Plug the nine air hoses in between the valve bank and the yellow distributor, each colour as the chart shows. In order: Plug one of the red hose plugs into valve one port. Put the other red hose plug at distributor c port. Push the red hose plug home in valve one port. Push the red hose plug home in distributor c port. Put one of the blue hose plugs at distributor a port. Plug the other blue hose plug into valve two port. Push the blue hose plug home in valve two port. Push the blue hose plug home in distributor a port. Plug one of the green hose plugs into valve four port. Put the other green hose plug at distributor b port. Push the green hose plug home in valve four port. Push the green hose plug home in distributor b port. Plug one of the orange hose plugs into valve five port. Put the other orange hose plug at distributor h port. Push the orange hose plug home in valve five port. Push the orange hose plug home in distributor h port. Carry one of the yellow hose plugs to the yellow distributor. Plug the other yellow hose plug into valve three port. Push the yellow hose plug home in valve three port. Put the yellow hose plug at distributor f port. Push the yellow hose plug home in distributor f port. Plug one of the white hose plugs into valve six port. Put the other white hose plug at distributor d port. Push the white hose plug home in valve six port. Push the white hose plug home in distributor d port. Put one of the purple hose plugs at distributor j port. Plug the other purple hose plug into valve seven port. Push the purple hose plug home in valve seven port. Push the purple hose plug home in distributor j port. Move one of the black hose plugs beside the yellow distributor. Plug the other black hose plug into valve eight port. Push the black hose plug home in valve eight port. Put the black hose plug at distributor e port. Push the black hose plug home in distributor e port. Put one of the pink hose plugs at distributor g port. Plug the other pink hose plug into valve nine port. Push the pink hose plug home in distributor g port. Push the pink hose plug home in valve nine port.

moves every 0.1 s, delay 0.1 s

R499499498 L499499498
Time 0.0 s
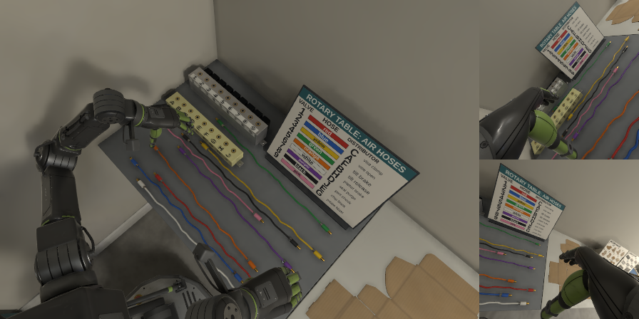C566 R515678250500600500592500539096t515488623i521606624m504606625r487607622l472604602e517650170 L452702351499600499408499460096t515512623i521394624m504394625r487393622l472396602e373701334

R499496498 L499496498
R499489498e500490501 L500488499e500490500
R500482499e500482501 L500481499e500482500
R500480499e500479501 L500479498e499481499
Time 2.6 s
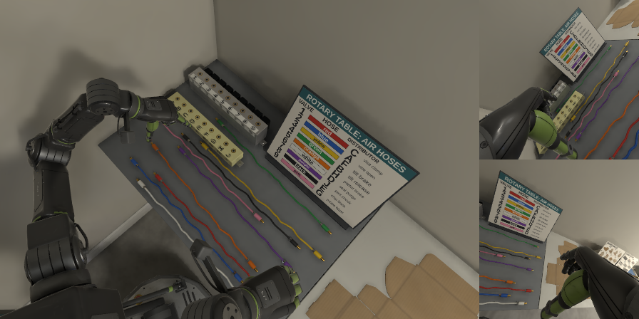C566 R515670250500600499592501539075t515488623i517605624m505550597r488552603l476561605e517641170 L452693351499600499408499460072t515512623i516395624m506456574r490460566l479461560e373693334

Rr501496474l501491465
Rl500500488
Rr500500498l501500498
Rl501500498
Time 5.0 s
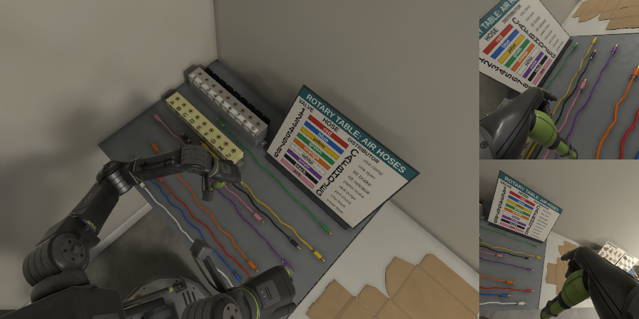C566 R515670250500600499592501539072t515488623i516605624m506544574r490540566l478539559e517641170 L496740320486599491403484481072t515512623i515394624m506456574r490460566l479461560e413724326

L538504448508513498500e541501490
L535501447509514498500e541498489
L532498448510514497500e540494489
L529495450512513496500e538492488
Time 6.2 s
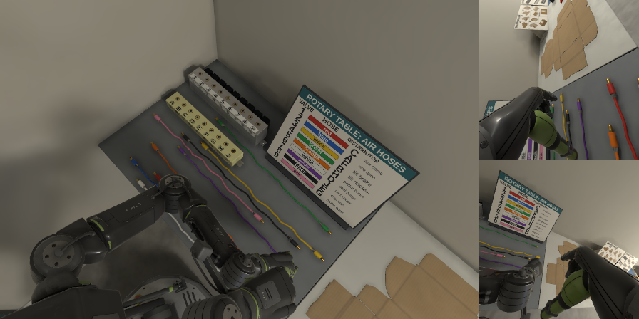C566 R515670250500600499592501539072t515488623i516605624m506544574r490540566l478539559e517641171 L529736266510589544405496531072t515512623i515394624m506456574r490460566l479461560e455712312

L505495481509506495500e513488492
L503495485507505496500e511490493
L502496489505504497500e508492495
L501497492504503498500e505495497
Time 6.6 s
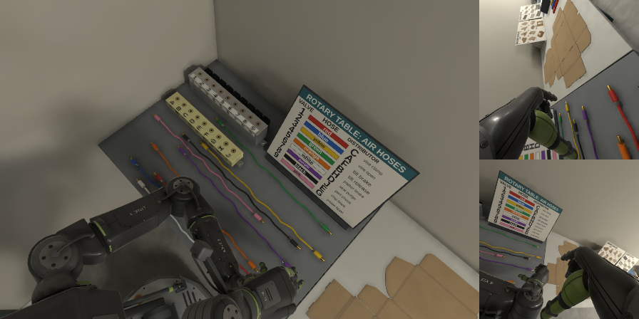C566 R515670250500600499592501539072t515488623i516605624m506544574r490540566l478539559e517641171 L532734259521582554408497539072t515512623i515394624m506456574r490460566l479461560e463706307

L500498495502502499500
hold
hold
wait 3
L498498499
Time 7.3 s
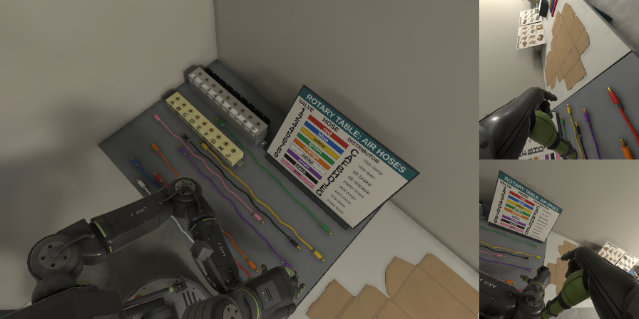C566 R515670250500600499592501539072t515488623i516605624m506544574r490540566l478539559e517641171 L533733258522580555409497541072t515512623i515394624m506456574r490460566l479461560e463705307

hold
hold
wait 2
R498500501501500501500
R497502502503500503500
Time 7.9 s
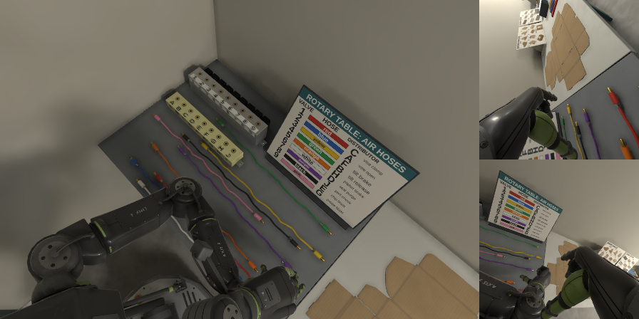C566 R515670250499600500592501539072t515488623i516605624m506544574r490540566l478539559e517641171 L533733257522580555409497541072t515512623i515394624m506456574r490460566l479461560e464705307

R496504504505500506500
R494505505506500508500e503506495
R492507507508501511500e503505493
R489508509510502514500e505509492
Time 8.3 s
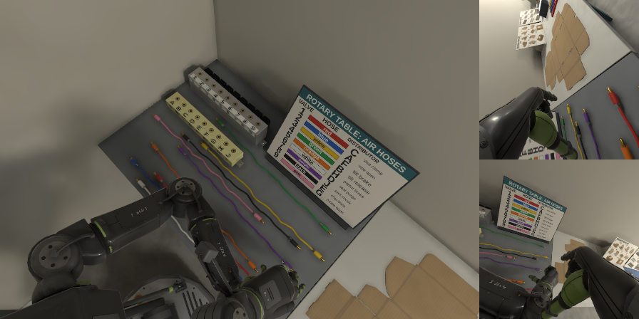C566 R512673253487599509592509539072t515488623i515605624m506544574r490540566l478539559e519643169 L533733257522581555409497541072t515512623i515394624m506456574r490460566l479461560e464705307

R488508510512502516500e506512491
R486508511514503519500e507515489 L499499500
R484507511514504523500e507516488
R482504512515505526500e507518487
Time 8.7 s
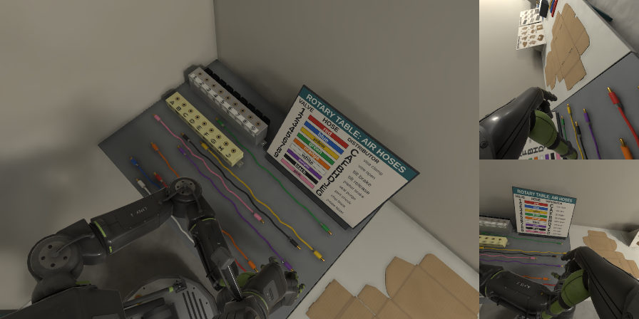C566 R505676259460587529588528538072t515488623i515606624m506544574r490540566l478539559e521649164 L533733257522580555409497541072t515512623i515394624m506456574r490460566l479461560e464705307

R482502512516506528500e506518486
R482499512516507531500e506520485
R483496511515509535500e506523485
R485493509515510538500e505525484
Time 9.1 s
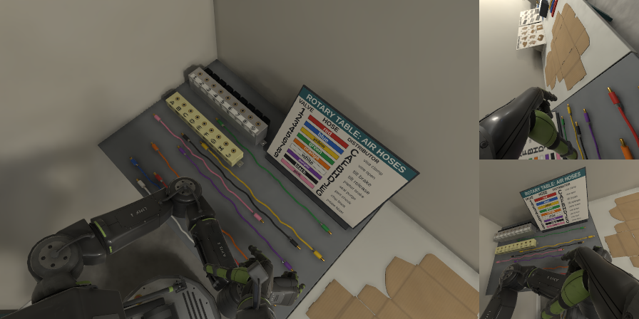C566 R497675265434556549575554538072t515488623i515606624m506544574r490540566l478539559e523655159 L533733257522580555409497541072t515512623i515394624m506456574r490460566l479461560e464705307

R490490508515511540500e504526482
R497487507514513542500e503527482
R504486505513515545500e501525482
R514486502512516547500e500527480
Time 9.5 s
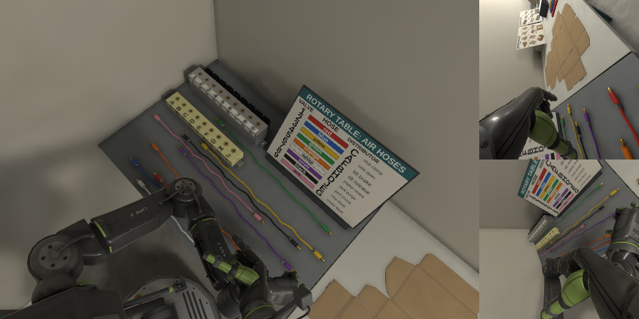C566 R495668269431490571532585543072t515488623i515606624m506544574r490540566l478539559e525668150 L533733257522581555409497541072t515512623i515394624m506456574r490460566l479461560e463705307

R524488498511518548500e498527481
R535492495511520549500e497526480
R544500491510521550500e495527480
R551507486510522550500
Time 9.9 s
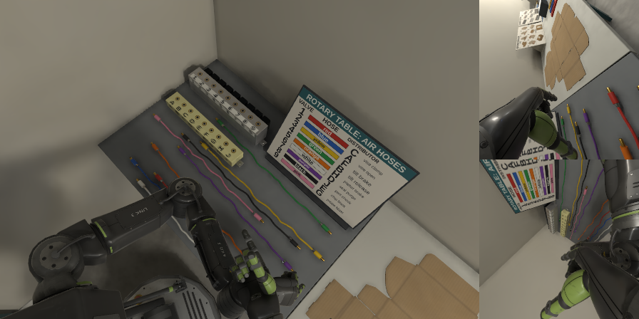C566 R512662268482443580481582555072t515488623i515606624m506544574r490540566l478539559e524679141 L533733257522580555409497541072t515512623i515394624m506456574r490460566l479461560e463705307

R558519479510524551500
R562529472509526550500
R564538463509529549500
R565546453510531548500
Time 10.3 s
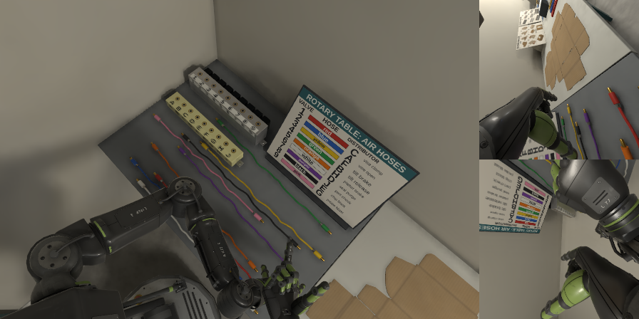C566 R539673258550445567457551574072t515488623i515606624m506544574r490540566l478539559e521686133 L533733257522580555409497541072t515512623i515394624m506456574r490460566l479461560e463705307

R563554443511533546500
R560559431512537543500e485514476
R553560420512540540500e484510476
R544559410513542537500
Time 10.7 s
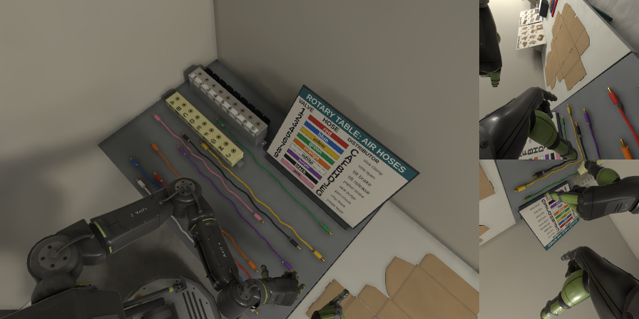C566 R572704223599499512489509599072t515488623i515606624m506544574r490540566l478539559e512695120 L533733257522580555409497541072t515512623i515394624m506456574r490460566l479461560e463705307

R533556402513543532500
R521552398512544527500
R509544398512545523500
R499536401511545519500
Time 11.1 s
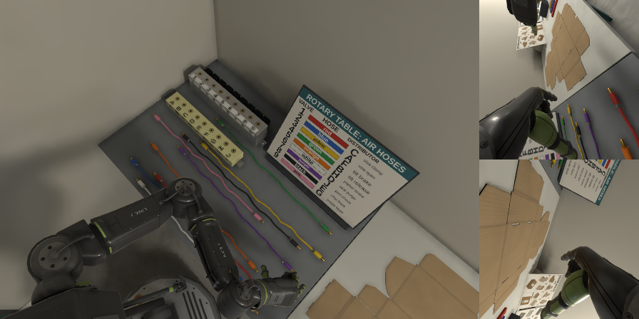C566 R582727182583540460544499590072t515488623i515606624m506544574r490540566l478539559e505697111 L533733257522580555409497541072t515512623i515394624m506456574r490460566l479461560e463705307

R490528407508543515500e483498483
R483520416506539511500e483497484
R479514425505536508500e485494486
R477507435504533506500e488493489
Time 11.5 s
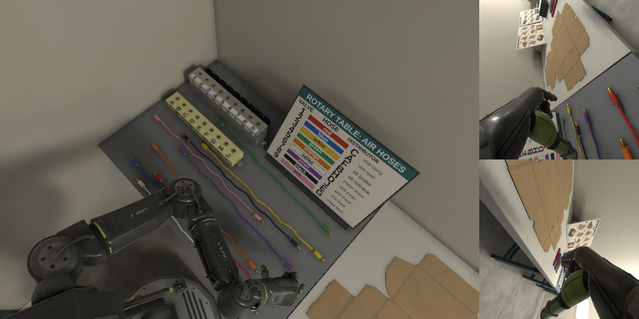C566 R574741136529561427591505541072t515488623i515606624m506544574r490540566l478539559e495694100 L533733257522580555409497541072t515512623i515394624m506456574r490460566l479461560e463705307

R477503446502529504500e490494491
R479500457501524503500e492494493
R482498466500520502500e494495495
R485497474499516501500e496498497
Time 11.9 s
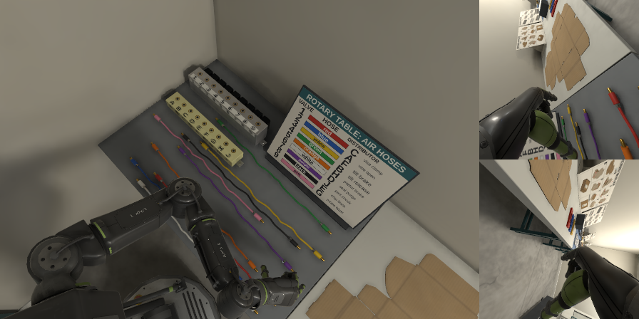C566 R564743115497564423599509504072t515488623i515606624m506544574r490540566l478539559e491690096 L533733257522580555409497541072t515512623i515394624m506456574r490460566l479461560e463705307

R488497482499511501500
R492497490500506501500
R496497496500503500500
hold
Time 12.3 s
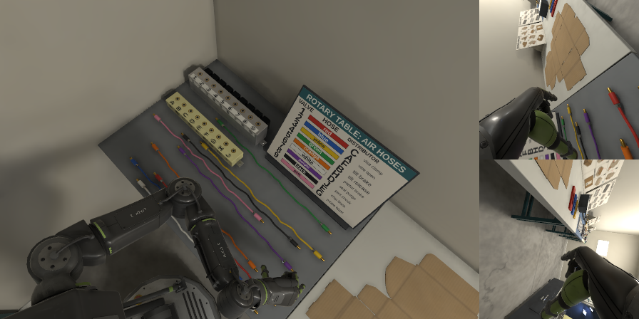C566 R560742110487564424599510492072t515488623i515606624m506544574r490540566l478539559e490689095 L533733257522580555409497541072t515512623i515394624m506456574r490460566l479461560e463705307

hold
hold
R499499501
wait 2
R498497501
hold
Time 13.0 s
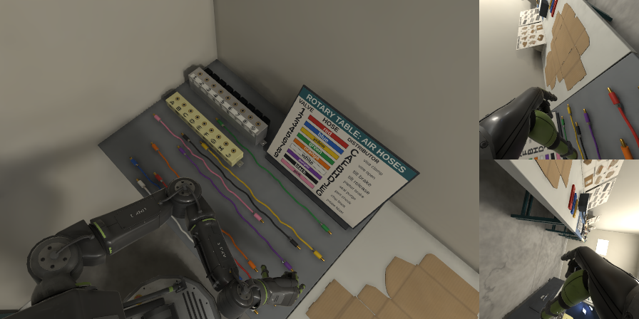C566 R560742110487564424599510492072t515488623i515606624m506544574r490540566l478539559e490689095 L533733257522580555409497541072t515512623i515394624m506456574r490460566l479461560e463705307

R498498501
hold
hold
R496493499504502495500t500508502i500493502 L503504484499497497500t500492502i500507502
R494488497507505490500t500512501i500489501 L507509470498493495500t500488501i500511501
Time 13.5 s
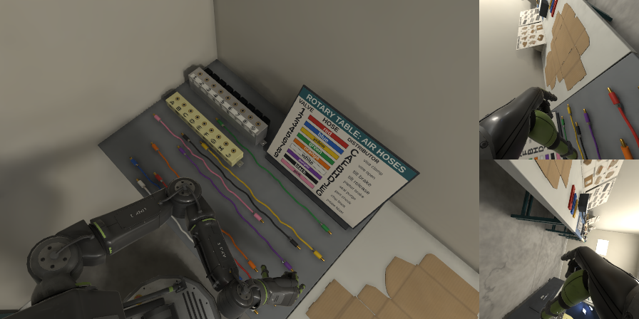C566 R560742110488564425599510492072t515488623i515605624m506544574r490540566l478539559e489688095 L533733257522580555408498540072t515512623i515395624m506456574r490460566l479461560e465706304

R495491497505504493500t500511501i500488501 L505506477498495497500t500489501i500512501
Rt500511500i500488500 L501501492t500489500i500512500
Rt500511500i500488500 Lt500489500i500512500
Rt500512500i500488500 Lt500488500i500512500
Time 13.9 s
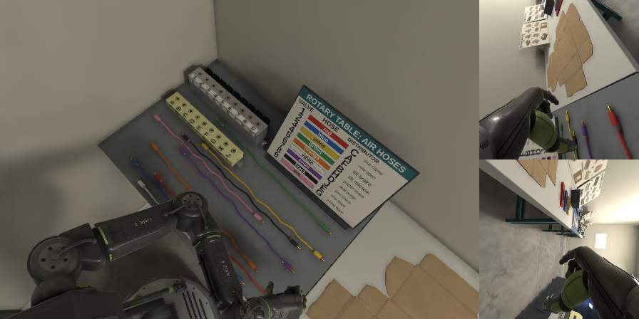C566 R559739109490570429599502488049t515503625i516589625m506544574r490540566l478539559e487685093 L535736248522581555406502535049t515497625i516411625m506456574r490460566l479461560e467708299

Rt500511500i500488500 Lt500489500i500512500
Rt500510500i500488500 Lt500490500i500512500
R498499498t500509500i500488500 Lt500491500i500512500
Rt500509500i500495500 Lt500491500i500505500
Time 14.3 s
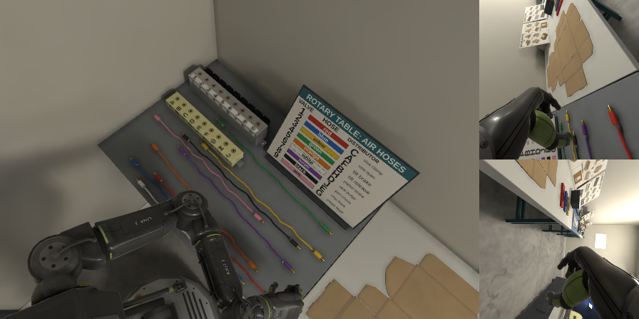C566 R559739110490570429599502488030t515515625i516576626m506544574r490540566l478539559e487685093 L535736249522581554406502535030t515485625i516424626m506456574r490460566l479461560e467708299

R498498500t500509500i500495500 Lt500491500i500505500
Rt500503499i500494499r500500499 Lt500497499i500506499l500500499
Rt501514496i502481495m501500498r500500497l501500498 Lt501486496i502519495m500500497r500500498l500500498
Rt500505499i500496499m501500500r500500499l501500500 Lt500495499i500504499m500500499r500500499l500500499
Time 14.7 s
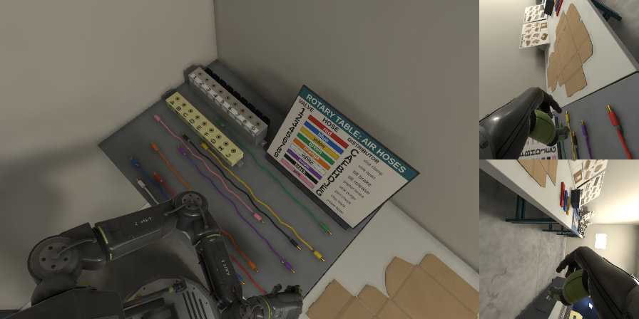C566 R558739109490570429599502488015t515525624i516566625m506544574r490540566l478539559e487685093 L535736249522581555406502535015t515475624i516434625m506456574r490460566l479461559e467708299

Rt500501501i499504501r500500501 Lt500499501i499496501m500500501r500500501l500500501 B500501502
Rt500502500i499501500m499500500r500500501 Lt500499501i500499501m500500501r500499500l500500501 B499503509
Rt500497501i499504501m499500500r500500501l500500501 Lt500503501i499495501m500500501r500500501 B497505520
Ri499503501 B496508531
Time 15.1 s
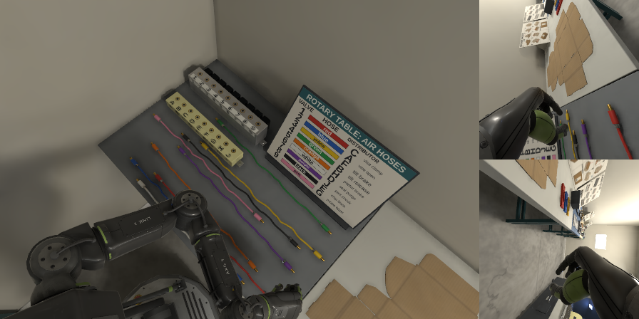C566 R560739112491570429599502490007t516531623i516562624m506544574r490540566l479539559e489685096 L534736251521581555406502533008t516470624i516438624m506456574r490460566l479461559e464708301

B495511540
B493514548
Ri500501500 B492516556
B491518563
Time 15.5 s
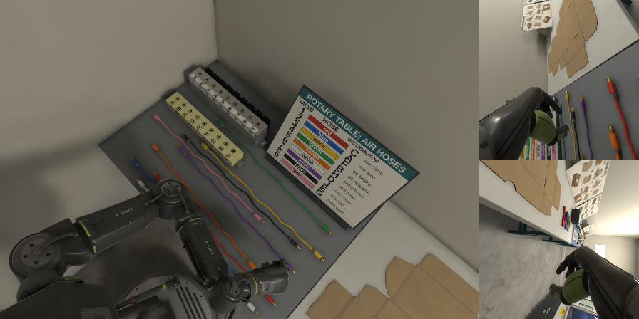C566 R567739136501570428600502503012t515527624i515566625m506544574r490540566l479539560e500685112 L523736270513581557402502520012t515473624i515434625m506456574r490460566l479461559e444708311

B490519569
B489520574
B489520577
B489521578
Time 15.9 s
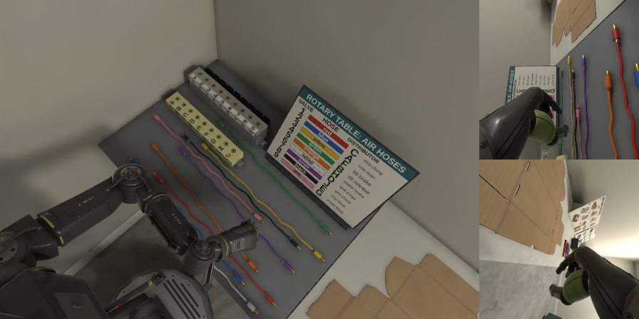C566 R571739176516570430597502525012t515527624i515566625m506544574r490540566l479539560e511685139 L499736298501581559400502499012t515473624i515434625m506456574r490460566l479461559e413708321

B489521577
B488521577
B489521574
B490520570
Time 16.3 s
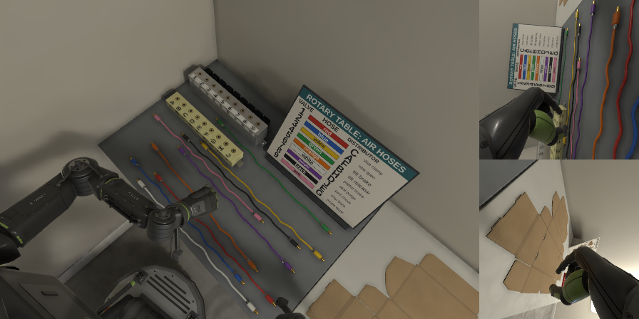C566 R565739220532570436588502547012t515527624i515566625m506544574r490540566l479539560e516685169 L466736321487581557403502475012t515473624i515434625m506456574r490460566l479461559e378708323

B491518565
B492515558
B493513550
B494512542
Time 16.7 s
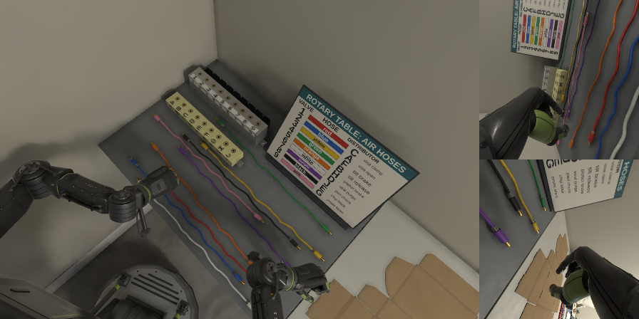C566 R553739254544570443577502563012t515527624i515566625m506544574r490540566l479539560e515685193 L437736334476581554410502457012t515473624i515434625m506456574r490460566l479461559e351708319

B495509533
B497506523
L499499499 B499504512
hold
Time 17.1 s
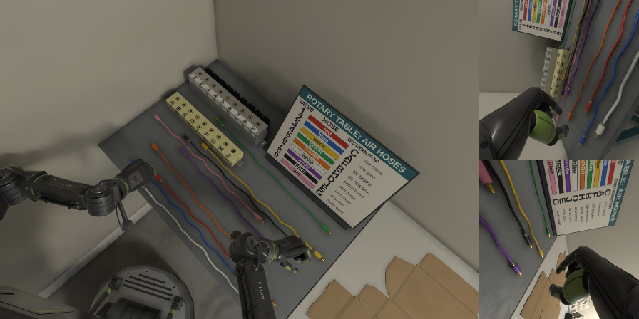C566 R545739268549570448571502570012t515527624i515566625m506544574r490540566l479539560e513685203 L422736337471581551414502449012t515473624i515434625m506456574r490460566l479461559e340708316

R500499500
hold
hold
hold
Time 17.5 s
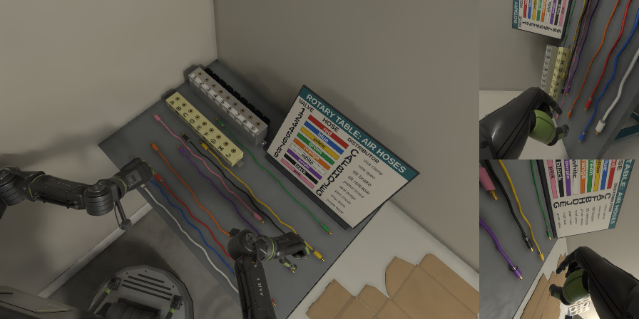C566 R546739269549570448571502570012t515527624i515566625m506544574r490540566l479539560e513685203 L422736337471581551414502449012t515473624i515434625m506456574r490460566l479461559e340708316

hold
hold
hold
R492502491 L502505500501498501500
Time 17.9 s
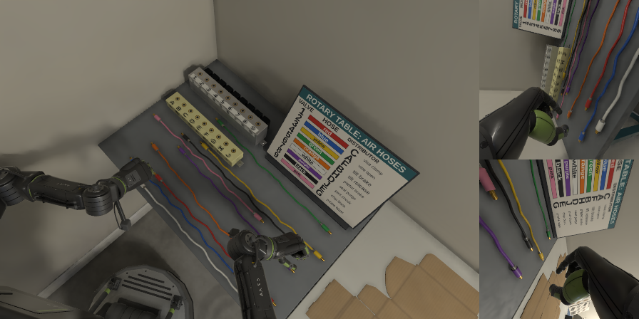C566 R545739269549570448571502570012t515527624i515566625m506544574r490540566l479539560e513685203 L422736337471581551414502448012t515473624i515434625m506456574r490460566l479461559e340708316

R484505483500500499500 L505511501503496502500
R477508476 L508516502504494503500
R473510471500500499500 L509519503504493504500
R472511470 L510521504505493504500
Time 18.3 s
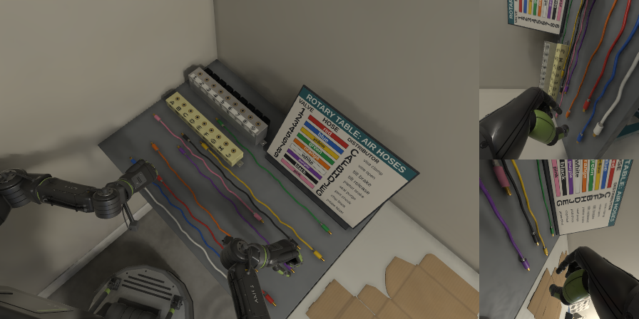C566 R538742261550569448571501570012t515527624i515566625m506544574r490540566l479539560e513679198 L425742339464578552418501442012t515473624i515434625m506456574r490460566l479461559e348711313

R472512470500501499500 L511521504505493504500
R474515473 L511522504505493504500
R478519477499500499500 L510521504504493504500
R486520486 L508516503504495502500
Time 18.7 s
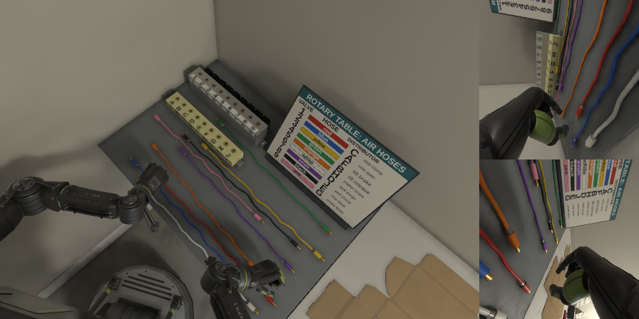C566 R527749248551569448571500570012t515527624i515566625m506544574r490540566l479539560e512677195 L429752341453571552425499434012t515473624i515434625m506456574r490460566l479461559e358714308

R494518495 L505511502503497501500
R499511499 L502505500501498501500
R499503500
L499499499
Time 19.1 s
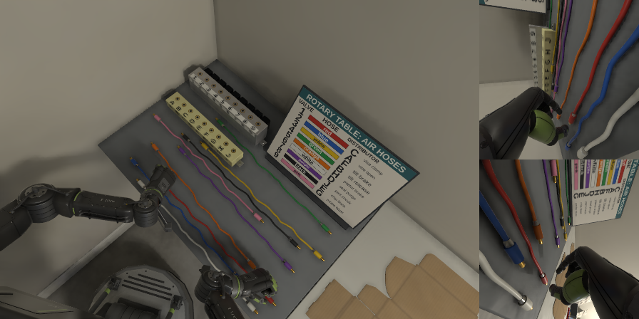C566 R525756246551568448571500570012t515527624i515566625m506544574r490540566l479539560e512680197 L432756341448568552429500430012t515473624i515434625m506456574r490460566l479461559e362715305

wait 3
R499498500
hold
hold
R499499500
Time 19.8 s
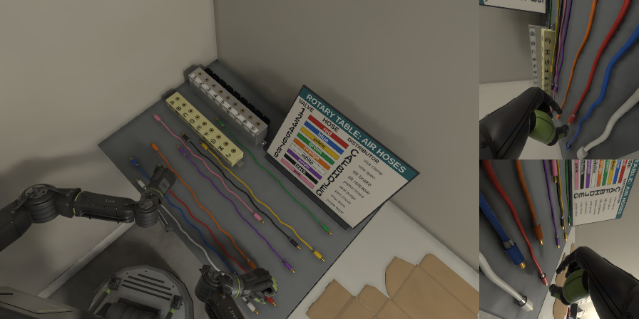C566 R525756246551568448571500570012t515527624i515566625m506544574r490540566l479539560e512680197 L432756341449568552429500430012t515473624i515434625m506456574r490460566l479461559e362715305

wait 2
R498506498501501500500t500503499i500498499 L498505500t500497500i500501500
R497514496501502500500t500508498i501493498m500500498r500500498l500500498 L497512501501501499500t500492499i501506499m500500498r500499498l500500499
R497514497t500503500i500498500m501500500r500500499l500500499 L498514500t500497500i500501500m500500499r500499500l501500500e500503498
R498510499t500506499i500495499m500500499r500500498l500500499 L499511499500500500500t500493498i500506498m500500498r500500498l500500499
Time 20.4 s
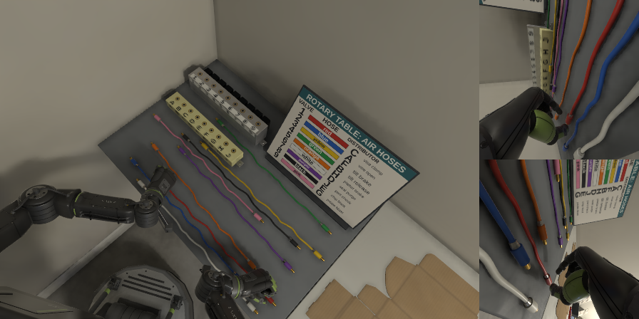C566 R525760245550568447572500569006t515532623i516562624m506544573r490540565l479539559e512683198 L431760342449568553428501431006t515468624i516437625m506456573r490460565l478461559e361716305

R499508500t501510497i501490497m500500497r500500497l501501498 L499507499t499504501i499498501m500500501r500500501l500500501
R499506499t499496501i499503501m500500501r500500501l500500501 L498506499
R499503499t500494502i499506502m500500502 Li499496501
R499502499t501493502i499507502r500500502l500500502 L498503500t501504501
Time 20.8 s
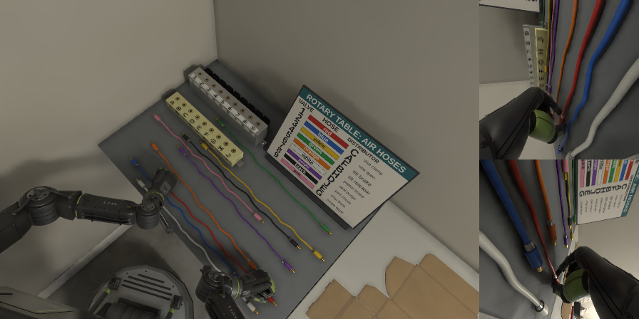C566 R524763245551568447572499569004t514533623i516560624m506544572r490540565l479539558e512686198 L431762342449568553428501430007t514469624i515438625m506456574r490460566l478461560e362717304

Rt501495501i499507502 Lt502503500
Ri499507501 Lt502503500i500496501
Rt501505500i500499501 Lt502495500i500501501
R500501499i500497500 L499501500t501495500i500502501
